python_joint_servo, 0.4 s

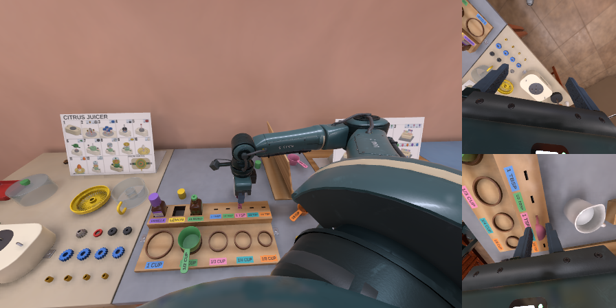R joints 70 75 -84 128 -102 83 0, 336 -296 115, -1 0 -100, 80 -60 -1, 26. L joints 126 60 -99 95 -69 111 -142, 420 332 401, -1 0 -100, 0 100 0, 110. Torso joints 483. Base. Head -40 38. Camera 96 -55 564, 61 -50 -61, -64 -77 0
right.servo_j([1.213, 1.306, -1.458, 2.229, -1.780, 1.452, 0.001])
right.gripper.move(0.026)
left.servo_j([2.207, 1.049, -1.732, 1.664, -1.200, 1.936, -2.483])
left.gripper.move(0.110)
torso.move(0.483)
base.move(0.000, 0.000, 0.000)
head.move(-0.690, 0.659)

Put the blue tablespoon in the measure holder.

right.servo_j([1.292, 1.330, -1.371, 2.127, -1.658, 1.550, 0.054])
right.gripper.move(0.045)
left.servo_j([2.207, 1.047, -1.732, 1.663, -1.200, 1.936, -2.483])
head.move(-0.689, 0.659)
